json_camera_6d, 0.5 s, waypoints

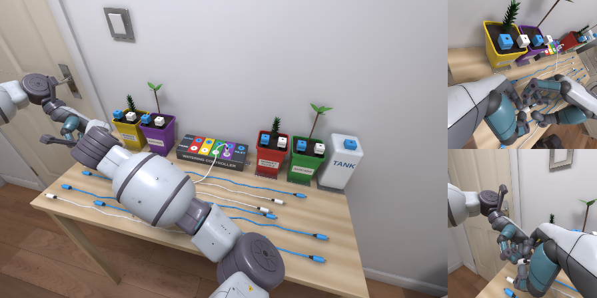R -450 -6 693, -62 44 65, 2 -81 58, 12, tips 24 35 133, 26 81 135, 9 54 92. L -466 6 699, 31 88 -36, -54 -15 -83, 0, tips 26 -44 133, 27 -70 136, 9 -56 79. Base. Camera 578, 2 -76 -65
{"right": {"position": [-0.450, -0.006, 0.693], "rotation": [-0.782, -0.377, -0.497, 0.025, -0.815, 0.579], "gripper": 0.012, "thumb": [0.024, 0.035, 0.133], "index": [0.026, 0.081, 0.135], "middle": [0.009, 0.054, 0.092]}, "left": {"position": [-0.466, 0.006, 0.699], "rotation": [0.781, -0.451, -0.431, -0.542, -0.149, -0.827], "gripper": 0.000, "thumb": [0.026, -0.044, 0.133], "index": [0.027, -0.070, 0.136], "middle": [0.009, -0.056, 0.079]}, "base": [0.000, 0.000, 0.000]}

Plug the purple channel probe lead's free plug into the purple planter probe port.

{"right": {"position": [-0.459, -0.001, 0.698], "rotation": [-0.714, -0.426, -0.555, 0.037, -0.815, 0.578], "gripper": 0.005, "thumb": [0.024, 0.040, 0.133], "index": [0.026, 0.076, 0.135], "middle": [0.009, 0.054, 0.093]}, "left": {"position": [-0.465, 0.005, 0.699], "rotation": [0.781, -0.450, -0.433, -0.543, -0.148, -0.827], "gripper": 0.001, "thumb": [0.029, -0.060, 0.124], "index": [0.031, -0.054, 0.126], "middle": [0.009, -0.056, 0.079]}, "base": [0.000, 0.000, 0.000]}
